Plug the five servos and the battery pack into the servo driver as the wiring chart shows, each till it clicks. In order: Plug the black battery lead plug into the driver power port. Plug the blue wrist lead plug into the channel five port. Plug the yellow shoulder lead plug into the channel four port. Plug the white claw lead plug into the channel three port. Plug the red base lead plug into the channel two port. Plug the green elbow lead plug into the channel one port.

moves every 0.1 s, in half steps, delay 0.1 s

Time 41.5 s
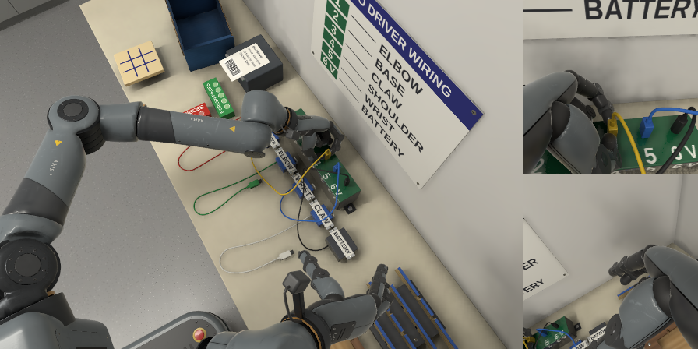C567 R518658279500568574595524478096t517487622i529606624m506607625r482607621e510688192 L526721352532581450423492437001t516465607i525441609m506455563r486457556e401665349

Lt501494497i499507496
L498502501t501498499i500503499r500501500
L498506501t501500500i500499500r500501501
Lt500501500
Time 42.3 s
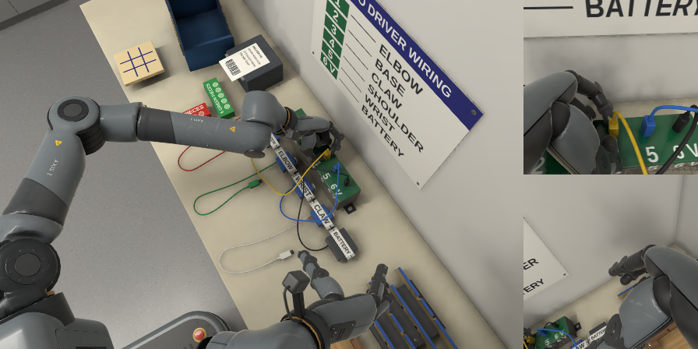C567 R518658279500568574595524478096t517487622i529606624m506607625r482607621e510688192 L525721352532581450423492437006t516469607i525438609m506455563r486457556e401665349

L486470512502500499500t500501500i500499500
L473448509512510496500m500501504r500501503
L462436500523522492500t501500500m500502507r500501505
L454432481535530489500m500501508r500501505e440444502
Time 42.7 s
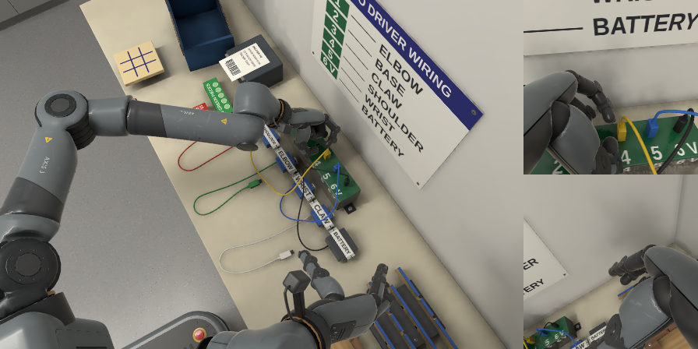C567 R518658279500568574595524478096t517487622i529606624m506607625r482607621e510688192 L520712354531584456418500442007t516470607i525437609m506456566r487458559e394659350

L451442458540536486500m500500507r500501506
L453454441542540485500m500499505r500501505
L459464431544540484500m500500504r500501504
L462478423544540486500m500500502
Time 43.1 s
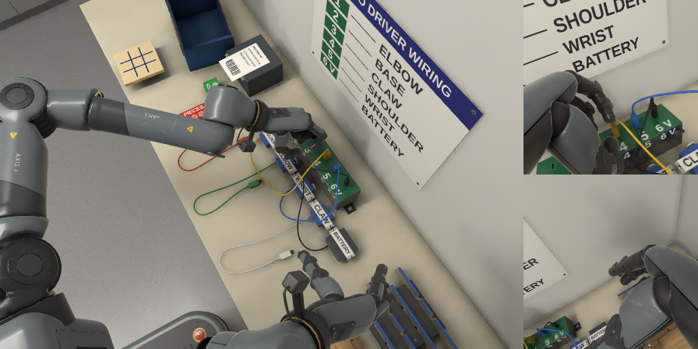C567 R518658279500568574595524478096t517487622i529606624m506607625r482607621e511688193 L508701342533592478407528474007t517470607i525437609m506456574r487460566e381649348

L465488417543540487500r500500501
L470498412542540485500
L474506412542540485500
L476518411542542485500
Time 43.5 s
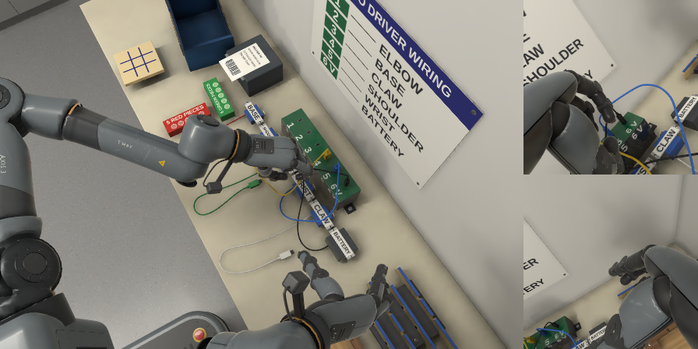C567 R518658279500568574595524478096t517487622i529606624m506607625r482607621e511688192 L502700324541591498410541513007t517470607i525437609m506456575r487460566e374648346

L477526413542540485500
L480536418542540485500
L484544422542540485500
L486556430543540487500
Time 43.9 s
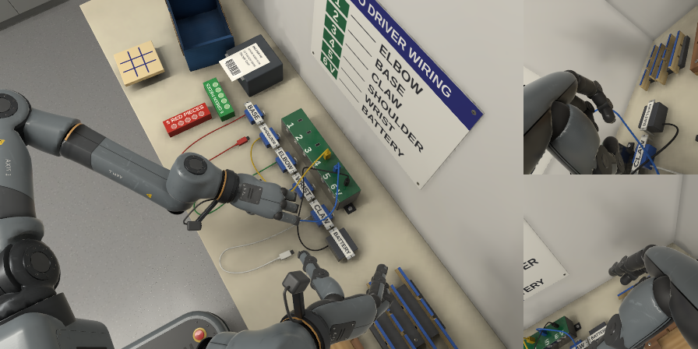C567 R518658279500568574595524478096t517487622i529606624m506607625r482607621e511688192 L498708308554583513424541551007t517470607i525437609m506456575r487460566e372658346

L488564438543540487500
L491574448542540485500
L494580463540538486500
L496572475527526491500
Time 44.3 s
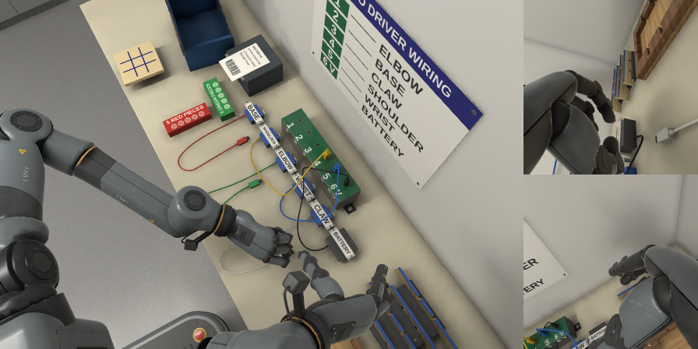C567 R518658279500568574595524478096t517487622i529606624m506607625r482607621e511688193 L497721299567572520444530577007t517470607i525437609m506456575r487460566e374672345

L498558488512512496500
L500534496504504500500
hold
hold
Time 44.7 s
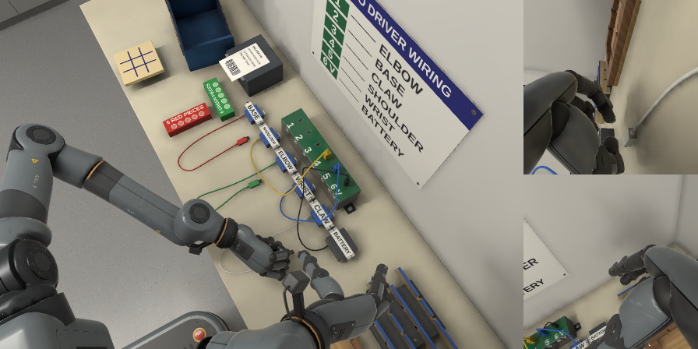C567 R518658279500568574595524478096t517487622i529606624m506607625r482607621e511688193 L497729297569569521449526582007t517470607i525437609m506456575r487460566e374678343

hold
hold
L506514503
L514528506500502500500
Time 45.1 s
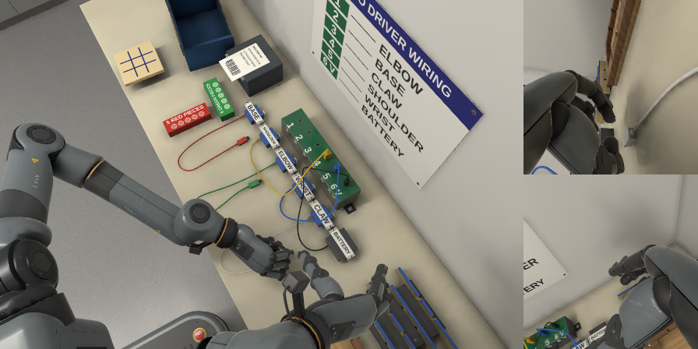C567 R518658279500568574595524478096t517487622i529606624m506607625r482607621e511688193 L498730298569569521449526582007t517470607i525437609m506456575r487460566e374679343

L516534505
L511530503
L504518503
Lt501501501
